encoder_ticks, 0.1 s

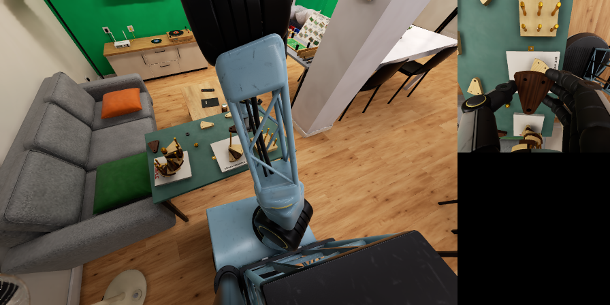R joints -38 24 -50 123 26 45 147, 575 -38 1008, 0 0 -100, -100 -8 0, 61, tips 0 -43 175, 30 30 177, 0 41 178, -30 29 177. Torso joints 500. Base. Camera 8 186 1639, 54 -14 -83, -25 -97 0
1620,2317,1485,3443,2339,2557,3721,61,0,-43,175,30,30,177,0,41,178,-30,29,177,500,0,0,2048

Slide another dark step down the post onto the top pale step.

1620,2327,1485,3450,2353,2552,3740,46,0,-17,169,30,21,175,0,19,174,-30,19,175,500,0,0,2048
